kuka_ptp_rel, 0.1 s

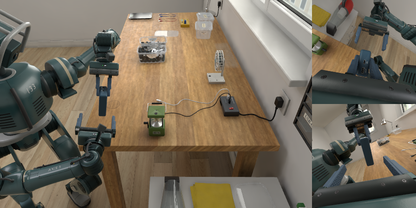R joints 72 -5 -71 59 -24 82 -70, 344 195 157, -79 61 5, 58 78 -23, 110. L joints 57 108 -19 135 -48 73 10, 294 267 213, 39 -45 -80, -54 -82 20, 30. Torso joints 182. Camera 1038 -123 761, -60 53 -60, 69 73 -3

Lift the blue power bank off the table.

R: PTP_REL {A1 0.65, A2 -1.90, A3 -1.54, A4 -2.52, A5 1.65, A6 0.73, A7 -1.81}
L: GRIP(0.3)
